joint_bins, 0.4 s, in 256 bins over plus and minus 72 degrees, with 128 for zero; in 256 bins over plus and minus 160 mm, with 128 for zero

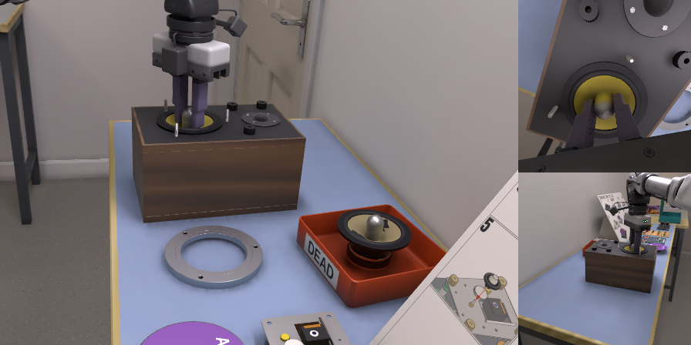R joints -55 102 76 122 73 95 87, 629 -52 137, 1 0 -100, 41 -91 0, 23. Torso joints 597. Base. Camera 303 -763 433, 49 75 -44, 86 -51 8

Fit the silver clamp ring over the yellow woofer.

128 128 128 128 128 128 128 79 128 128 128 128
